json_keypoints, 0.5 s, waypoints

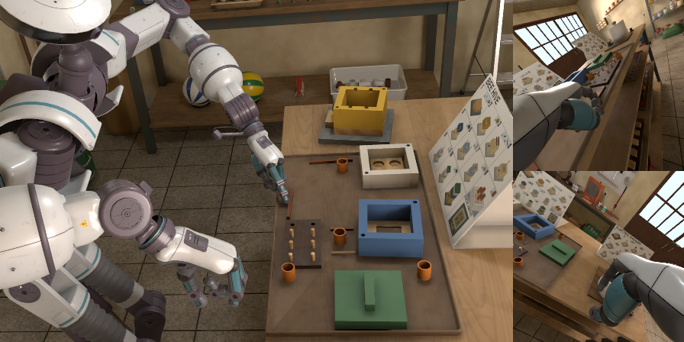R 395 -498 281, -1 0 -100, 99 -13 -1, 21, tips 21 29 153, 23 86 155, 9 55 93. L 516 169 8, 12 -17 -98, -55 81 -21, 0, tips 45 -96 117, 40 -137 149, 8 -50 80. Base. Camera 516 -1236 1054, -3 82 -57, 99 -4 -10
{"right": {"points": [396.4, -498.0, 400.7, 375.2, -495.9, 280.8, 415.7, -501.1, 280.5], "thumb": [20.8, 29.4, 153.0], "index": [22.6, 86.4, 154.6], "middle": [8.9, 54.8, 92.9]}, "left": {"points": [501.5, 189.3, 125.1, 510.1, 176.7, 5.7, 521.2, 160.5, 9.8], "thumb": [44.6, -95.8, 117.3], "index": [40.2, -136.8, 149.3], "middle": [7.6, -50.1, 80.1]}, "base": [0.0, 0.0, 0.000]}

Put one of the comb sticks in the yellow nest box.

{"right": {"points": [396.8, -498.1, 400.5, 375.7, -496.0, 280.7, 415.9, -501.1, 280.4], "thumb": [20.9, 29.1, 153.1], "index": [22.6, 86.2, 154.5], "middle": [8.9, 54.9, 93.1]}, "left": {"points": [528.7, 187.3, 125.6, 537.0, 175.2, 6.1, 548.1, 159.1, 10.2], "thumb": [44.8, -96.0, 117.7], "index": [39.9, -136.1, 149.5], "middle": [7.6, -50.1, 80.0]}, "base": [0.0, 0.1, 0.000]}
